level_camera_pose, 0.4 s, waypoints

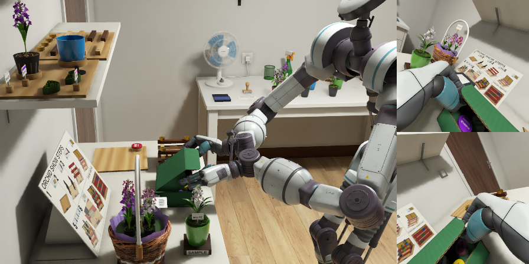R -53 828 1711, -81 42 -41, -50 -15 85, 0, tips 23 44 153, 24 72 154, 9 56 79. L -40 831 1512, -87 42 27, 36 15 92, 0, tips 22 -45 152, 25 -69 154, 9 -56 79. Base. Camera 936, 0 39 92, 100 -1 0
R487707678419542459450485585000t500500500i500500500m500500500 L490708628413542527536515592000t500500500i500500500m500500500 B500500500

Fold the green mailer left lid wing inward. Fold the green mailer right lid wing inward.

R494703682419542459449485585018t499486501i498515500m500499508 L490708628414543527537515592000t498498499i501504499m500501503
